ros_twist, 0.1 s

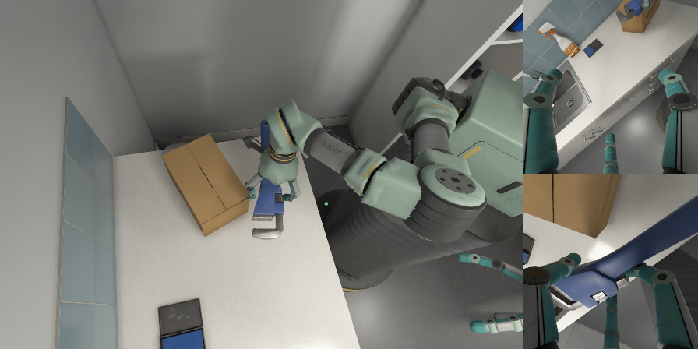R 368 -410 200, 11 8 -99, -81 58 -5, 65, tips 0 -56 146, 22 15 145, -32 20 145. L 403 38 337, 38 -66 -65, -87 -49 0, 142, tips 0 82 147, 71 -41 147, -71 -41 147. Camera 664 -339 909, -40 -15 -91, -54 84 10

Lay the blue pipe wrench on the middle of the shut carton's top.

right_twist: {linear: {x: 0.079, y: -0.193, z: 0.022}, angular: {x: -0.02, y: 0.04, z: -0.68}}
right_gripper: {position: 0.050}
right_thumb: {thumb_x: 0.000, thumb_y: 0.000, thumb_z: 0.000}
right_index: {index_x: 0.000, index_y: 0.000, index_z: 0.000}
right_middle: {middle_x: 0.000, middle_y: 0.000, middle_z: 0.000}
left_twist: {linear: {x: 0.002, y: -0.003, z: -0.001}, angular: {x: 0.00, y: 0.00, z: 0.00}}
left_gripper: {position: 0.142}
left_thumb: {thumb_x: 0.000, thumb_y: 0.000, thumb_z: 0.000}
left_index: {index_x: 0.000, index_y: 0.000, index_z: 0.000}
left_middle: {middle_x: 0.000, middle_y: 0.000, middle_z: 0.000}
